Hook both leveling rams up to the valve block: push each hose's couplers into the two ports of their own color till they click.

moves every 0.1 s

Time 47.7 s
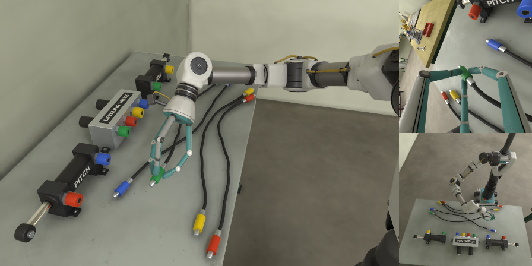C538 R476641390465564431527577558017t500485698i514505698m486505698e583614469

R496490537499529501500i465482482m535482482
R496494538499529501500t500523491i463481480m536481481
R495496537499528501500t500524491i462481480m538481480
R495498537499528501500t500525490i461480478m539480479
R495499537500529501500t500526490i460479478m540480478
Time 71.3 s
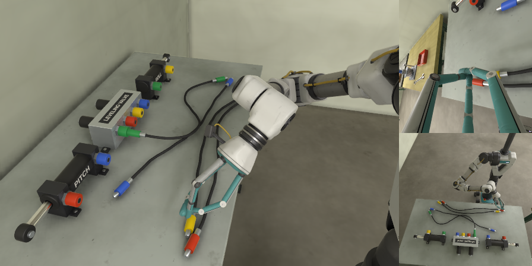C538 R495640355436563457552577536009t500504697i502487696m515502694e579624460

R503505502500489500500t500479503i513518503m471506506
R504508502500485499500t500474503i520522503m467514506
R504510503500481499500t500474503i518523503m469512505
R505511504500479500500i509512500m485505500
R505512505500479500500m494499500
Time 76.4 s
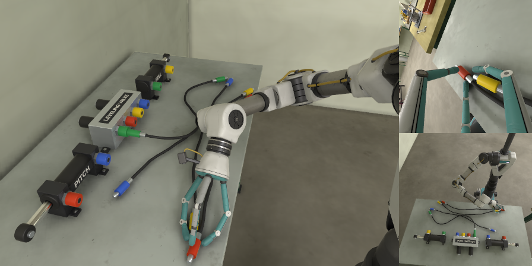C538 R499658352474564428522577561036t500476700i522512700m480513699e583623463

R501503489
R500505489t500503500i498501500m500501501
R500507492500499500500t500506500i497499501m502498501
R500507496i497499501m503498501
Rt500506500i497500501m504499501
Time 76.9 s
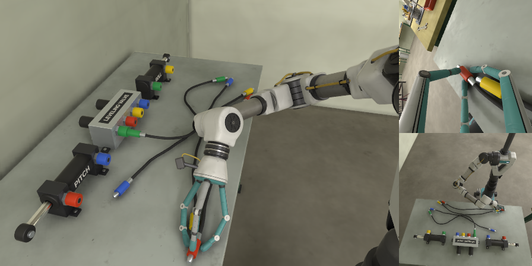C538 R499660349476564427520577561026t500481700i518507699m483507699e581625461

R501504498t500501500i496501501m504500501
Ri496501501m505500501
Ri495501500m501502500
Rt500510497i491499498m509498497
Rt500512496i490498497m511497496
Rt500513496i489497496m513496496
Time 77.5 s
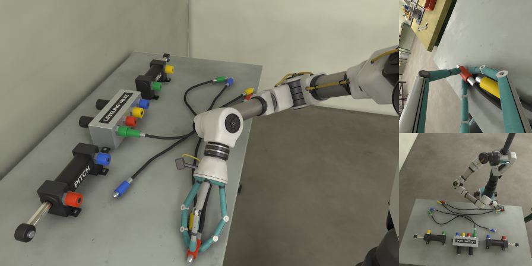C538 R499660349476564427520577560020t500482699i515506699m486506699e581625461

Rt500513497i487496496m513495496
Rt500513496i486495495m514493495
R501502499t500514496i485494494m516493494
R500498499t500515496i483493494m517492494
R499493499501501499500t500516495i482492493m518491493
R497482500501505500500t500517495i481491493m520490492
R494471501500511500500i479489492m522488491
R490462502500518501500t500515495i477488490m524487489
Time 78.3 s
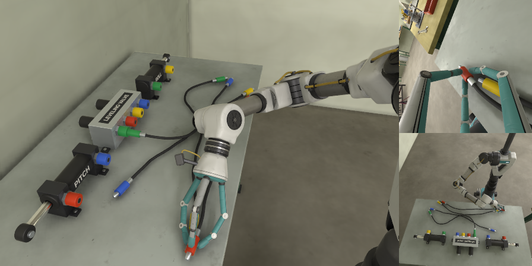C538 R497655349472564429524577560018t500486698i515507699m486506699e580623462

R485459503500523501500t500516495i476487489m525486489
R478463505500527501500t500517494i474486488m526485488
R471468507500528501500i473486488m527485487
R465476509500529501500t500518493i472485487m529484486
R460482510500529501500t500519493i470484486m530483485
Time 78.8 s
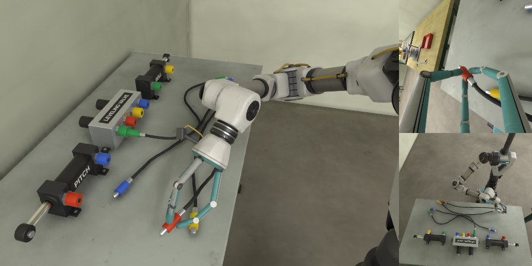C538 R485641353447564444543577547017t500486698i514506699m486506699e575619462

R458490511500529501500t500520493i469484485m532483485e477504484
R457494511500529502500t500521492i468483484m533482483e476507480
R457498512500529502500t500522492i466482483m534481482
R457500511500529502500i465482482m535481481
R457504511500529501500t500523491i464481481m536480481
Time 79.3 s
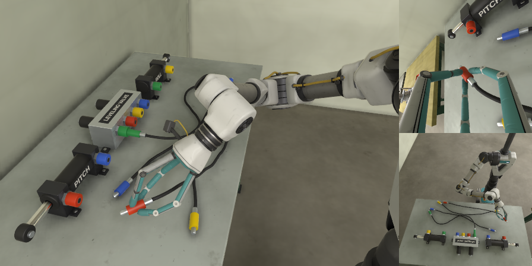C538 R465639361427562471557578524016t500486698i514506699m487506699e564622453

R458508510500529501500t500524491i462481480m538480480
R461513508500529501500t500525490i461480479m539479479
R466516505500529501500t500526490i460480478m540479478e472506465
R474519501500528501500t500527489i458479477m541478477e461475479
R482518499500526502500t500528489i457479476m542477476e453450490
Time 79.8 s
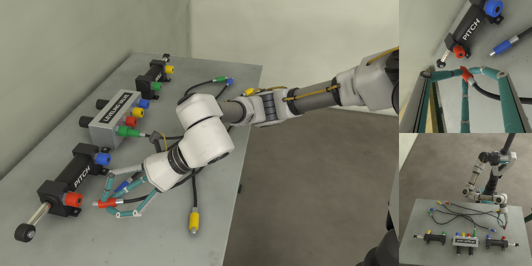C538 R448645367421561504561579498016t500487698i515506698m487506699e550625438

R489514500501521502500t500528488i456478475m543476475e459447494
R495511501500515501500e471463492
R498505501500509500500e485480494
R500502500t500527489i455478474m544478474
hold
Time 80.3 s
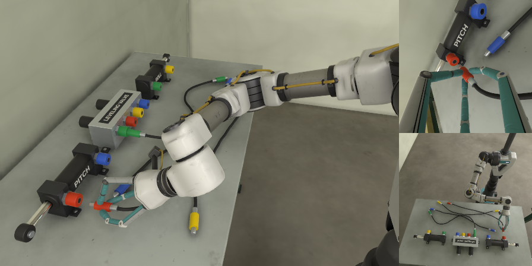C538 R445649369422559521557580485015t500488697i514507698m487506698e538610435

hold
hold
R496498499500500503500e496487503
R492498500501500506500e491474505
R488498502501500507500t500526489m545479474e488466504
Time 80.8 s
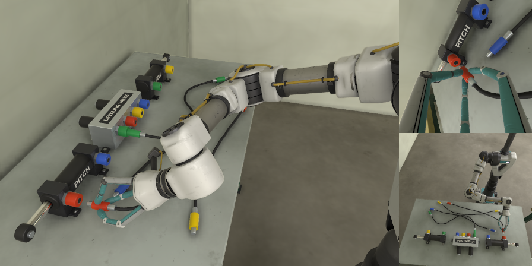C538 R443649369420556522554583485015t500488697i514507698m487506698e536606436

R487499502501500506500e489470503
R488499502e492477501
R491499501e494483500
R492498501e496486500
R493499501t500526490i454479474m545479474e496488500
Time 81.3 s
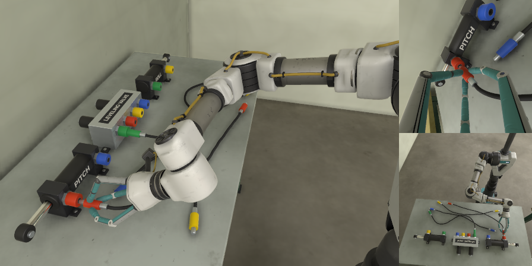C538 R438649370418553522551585486015t500488697i515507698m487506698e533596436

R491498502e497491500
R491499501
R489498502t500525490i455479474m546479474
R485498503
R484498503
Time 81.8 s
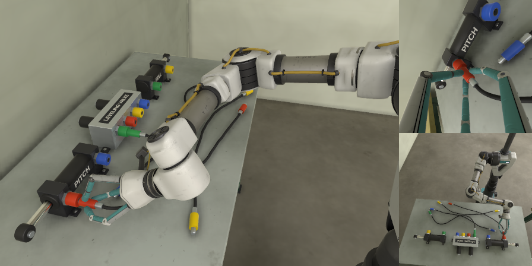C538 R435648371418553522551585486015t500490697i515509698m488508698e531593435

R483498504t500523491m544479475
R481498505
R482499504t500527487i458475477m541475476
hold
hold
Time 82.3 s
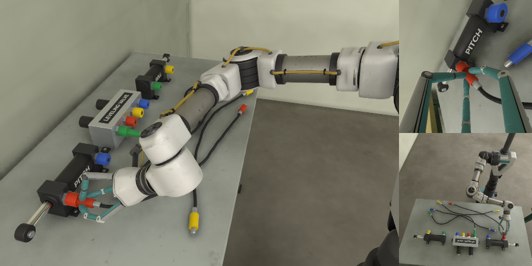C538 R430646372418552522550585486001t500503690i508496694m491502697e531593434

R496503501t500520492
R511508499501500500500t500508499i473493487m531486484
R516509498t500503503i480497492m524490489
R517509497t500478511i507513506m495508504
Rt500479510i501510505m500506503
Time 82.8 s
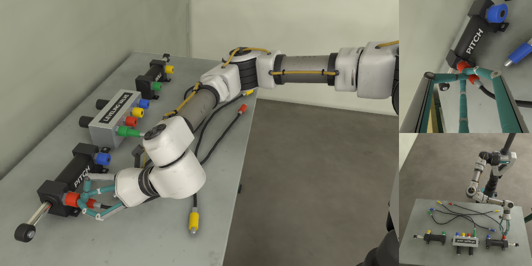C538 R433647371417552522550586486001t500499693i508494697m491497698e531593435

Ri498509503m503506502
R503504501m501505501
Rt500497501i493509502
Rt500513496i482502494m519494492
Rt500526489i468493484m535485482
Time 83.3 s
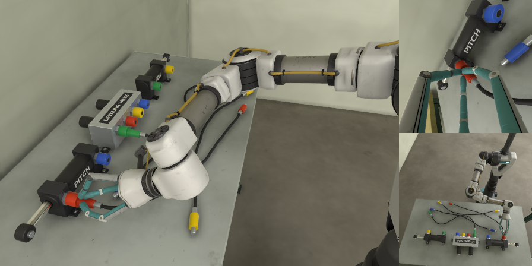C538 R434647371417551522550586486009t500487698i506492697m490499699e532594435

R500499499500500500500t500534484i458488475m546480472
Rm541484475
Rt500530486i460487477m537485478
Ri461486477m536485478
Rt500528487i461487477
Rt500526487i463488478m534485479
Rt500518492i472494486m525490487
Rt500492503i501510504m496507504
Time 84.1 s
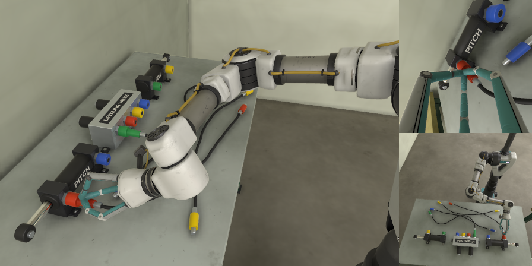C538 R434646371417551522549586486001t500490696i505495697m497497696e531594435

Rt500493503i500510504m497505504
Ri500510503
Rt500499501
Rt500501500i500509502
Rt500502500i499508502m502503500
Rt500503500m503503500
Ri499507502
Rt500503500i498507501
Rt500504500m504502500
Rt500504500i500507501m502504500
R502502499t500498500i510513502m493510500
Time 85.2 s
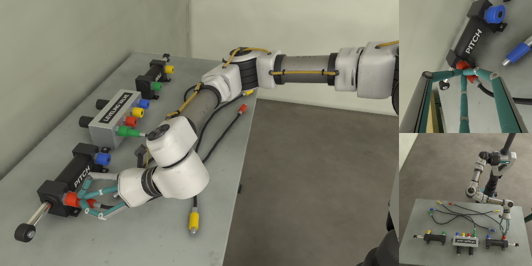C538 R434646371417551522549586486004t500487700i505496698m493499700e531593435

R504500499t500492499i517518501m486514499
R509495498t500487499i524524501m480518499
R515487498500499499500t500489500i523524502m486509500
R520479501501495499500i510510500m495502500
R525477511501489499500i497496500m502497500
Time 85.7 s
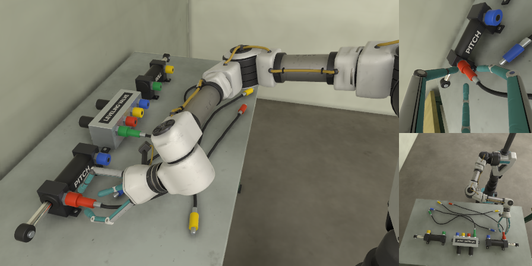C538 R438643371417552521550586487049t500474699i530521699m474516699e532592437

R526480523501482498500i493492500m503497500
R524485534501475497500i493493500e552475568
R521490540502471496500e562472569
R519494542502469496500e568470564
R516496541501469496500
